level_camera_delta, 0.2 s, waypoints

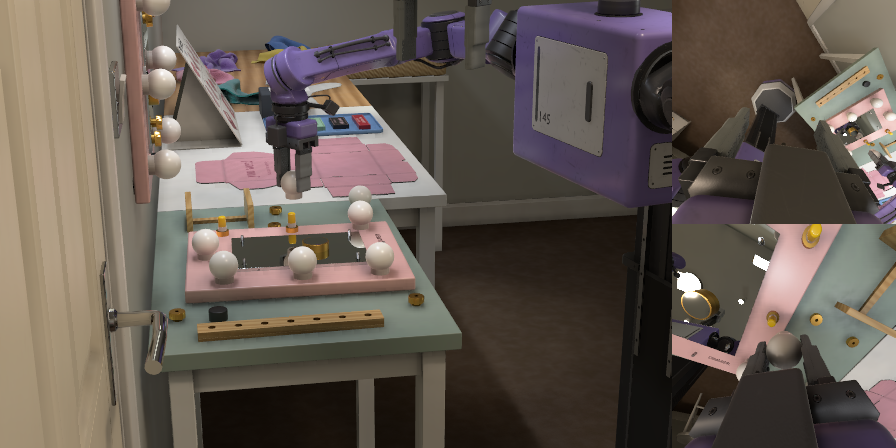R -91 548 1944, 0 100 0, -69 0 73, 46. L 122 208 1298, 0 100 0, -73 0 68, 94. Base. Camera 662, -1 31 95, 100 2 0

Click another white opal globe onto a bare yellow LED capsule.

R496516473499498500490 L500500500 B500500500
